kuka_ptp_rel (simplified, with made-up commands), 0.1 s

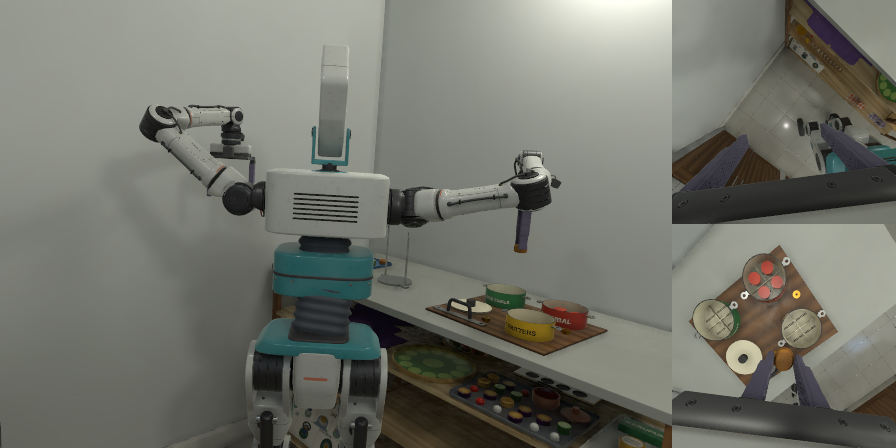R joints 67 123 -53 102 -74 104 82, 186 -604 273, 0 0 -100, -99 13 0, 35. L joints -1 127 26 110 133 -96 32, 330 340 362, 0 0 -100, 0 -100 0, 128. Torso joints 397. Base. Camera -1302 -41 527, 99 1 -15, 2 -100 6

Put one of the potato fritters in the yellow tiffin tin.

R: PTP_REL {A1 -0.35, A2 0.65, A3 -0.80, A4 0.13, A5 0.17, A6 -1.07, A7 -0.61}
R: GRIP(34.5)
L: PTP_REL {A1 0.08, A2 -0.01, A3 0.01, A4 0.04, A5 0.02, A6 -0.03, A7 0.04}
